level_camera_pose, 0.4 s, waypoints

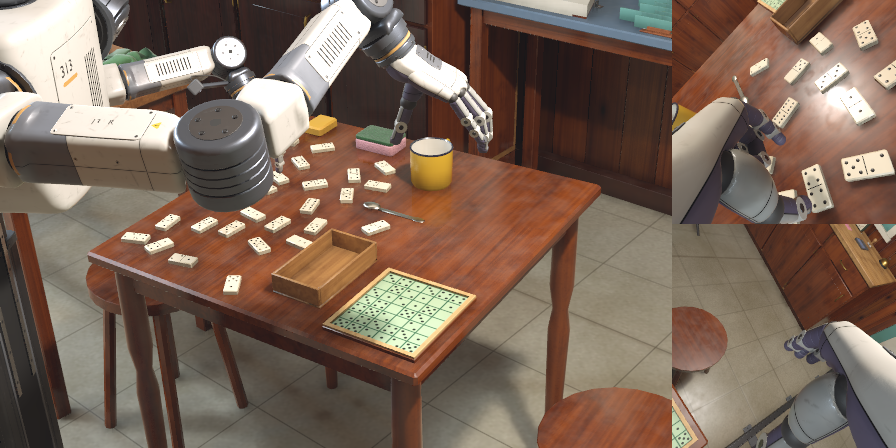R 112 609 1302, 0 100 0, 99 0 -13, 96, tips 15 -12 123, 21 106 124, 4 106 125, -13 107 122, -28 104 102. L -184 916 1877, 2 100 -2, -72 2 69, 38, tips 15 -10 125, 15 -83 125, 6 -43 74, -10 -40 66, -21 -39 60. Base. Camera 983, -2 49 87, 100 5 0
R528652576500600500599500487096t500500500i500500500m500500500r500500500l500500500 L454729719502600498428502569038t500500500i500500500m500500500r500500500l500500500 B500500500

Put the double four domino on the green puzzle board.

L452738722501600499435502576038m500500501
